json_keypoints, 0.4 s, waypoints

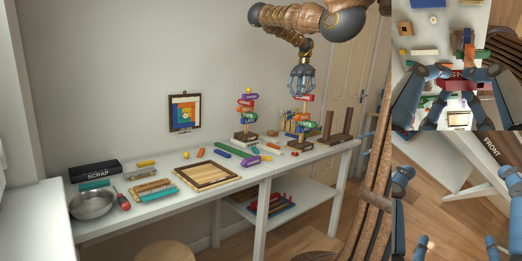R 324 -542 819, 63 9 -77, 12 -99 -1, 195, tips 0 -110 179, 109 0 179, 0 109 179, -109 0 179. L 570 -136 1153, -5 6 -100, -57 -82 -2, 36, tips 0 28 178, 28 1 177, -2 -27 178, -28 -1 178. Base. Camera -489 990 1309, 89 -37 -26, -39 -92 1
{"right": {"points": [248.5, -553.0, 911.4, 310.7, -435.6, 820.0, 337.5, -649.3, 817.4], "thumb": [0.0, -109.6, 178.9], "index": [109.4, 0.0, 179.0], "middle": [0.0, 109.4, 179.0], "ring": [-109.4, 0.0, 179.0]}, "left": {"points": [576.5, -143.6, 1272.2, 554.4, -159.1, 1152.0, 586.4, -113.5, 1153.2], "thumb": [0.0, 28.2, 177.8], "index": [27.5, 1.2, 177.4], "middle": [-1.7, -27.2, 177.7], "ring": [-27.8, -1.3, 177.9]}, "base": [0.0, 0.0, 0.000]}

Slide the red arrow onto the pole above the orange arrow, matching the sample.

{"right": {"points": [248.3, -552.4, 911.5, 310.5, -435.1, 820.2, 337.4, -648.8, 817.8]}, "left": {"points": [576.2, -143.0, 1236.0, 558.4, -152.8, 1116.0, 581.9, -119.2, 1116.7], "thumb": [0.0, 22.5, 175.2], "index": [20.6, -5.6, 174.4], "middle": [5.2, -20.1, 174.6], "ring": [-19.7, 6.5, 174.5]}, "base": [-0.1, 0.1, 0.000]}
